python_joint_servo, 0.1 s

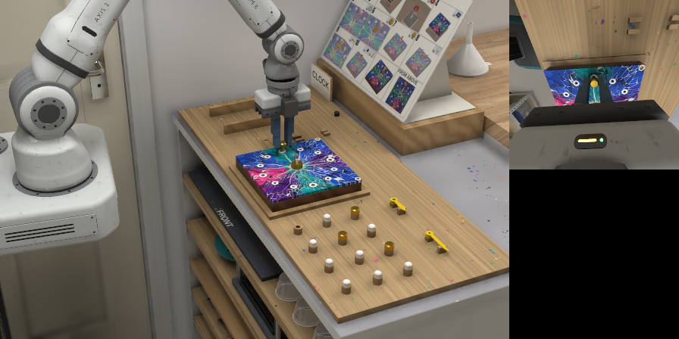R joints -8 33 113 0 35 88, 542 67 75, -1 0 -100, 99 17 -1, 16. Torso joints 555. Base. Camera 115 -1494 952, 20 84 -51, 97 -24 -2
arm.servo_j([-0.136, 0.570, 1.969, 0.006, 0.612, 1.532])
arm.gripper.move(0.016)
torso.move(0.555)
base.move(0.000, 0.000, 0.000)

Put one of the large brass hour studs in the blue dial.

arm.servo_j([-0.136, 0.582, 1.969, 0.007, 0.600, 1.531])
arm.gripper.move(0.000)
